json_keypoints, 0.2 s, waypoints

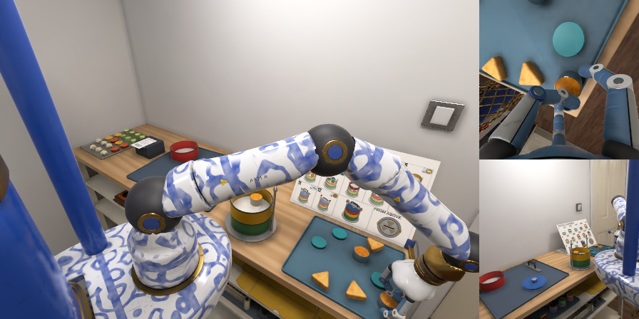R 479 -333 38, -1 32 -95, 1 -95 -32, 54, tips 0 23 115, 36 21 146, -36 20 147. Base. Camera -42 -384 648, 55 68 -50, 78 -63 0
{"arm": {"points": [479.9, -370.9, 152.2, 478.6, -297.6, 50.1, 479.7, -368.3, 26.5], "thumb": [0.0, 23.2, 114.8], "index": [35.9, 20.6, 146.3], "middle": [-35.7, 20.3, 146.7]}, "base": [0.0, 0.0, 0.000]}

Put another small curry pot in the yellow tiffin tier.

{"arm": {"points": [480.6, -371.0, 152.6, 479.3, -300.1, 49.7, 480.3, -366.1, 27.7], "thumb": [0.0, 22.2, 113.8], "index": [30.9, 17.6, 146.3], "middle": [-29.7, 17.3, 146.7]}, "base": [0.1, -0.2, 0.000]}
